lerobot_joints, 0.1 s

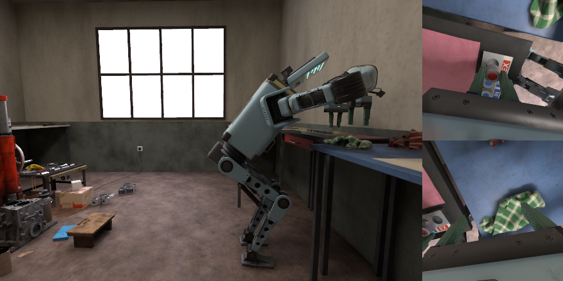R joints 147 65 -88 121 -72 102 -121, 432 -299 894, 0 0 -100, 0 -100 0, 110. L joints 138 -6 -81 88 101 -98 9, 414 -120 873, -1 0 -100, -100 -5 1, 29. Torso joints 234. Base. Camera -177 -1365 921, -9 99 -11, 100 9 0
{"right_j1.pos": 146.8, "right_j2.pos": 64.6, "right_j3.pos": -87.7, "right_j4.pos": 121.5, "right_j5.pos": -72.2, "right_j6.pos": 102.4, "right_j7.pos": -121.0, "right_grip.pos": 100, "left_j1.pos": 137.8, "left_j2.pos": -6.4, "left_j3.pos": -81.2, "left_j4.pos": 87.7, "left_j5.pos": 100.6, "left_j6.pos": -97.6, "left_j7.pos": 8.7, "left_grip.pos": 26, "t1.pos": 233.5, "forward.pos": 0.0, "left.pos": 0.0, "turn_left.pos": 0.0}

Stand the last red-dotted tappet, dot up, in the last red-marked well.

{"right_j1.pos": 146.8, "right_j2.pos": 64.6, "right_j3.pos": -87.7, "right_j4.pos": 121.5, "right_j5.pos": -72.2, "right_j6.pos": 102.4, "right_j7.pos": -121.0, "right_grip.pos": 100, "left_j1.pos": 136.9, "left_j2.pos": -6.4, "left_j3.pos": -82.0, "left_j4.pos": 88.1, "left_j5.pos": 99.7, "left_j6.pos": -96.9, "left_j7.pos": 8.8, "left_grip.pos": 23, "t1.pos": 233.5, "forward.pos": -0.1, "left.pos": 0.2, "turn_left.pos": 0.0}
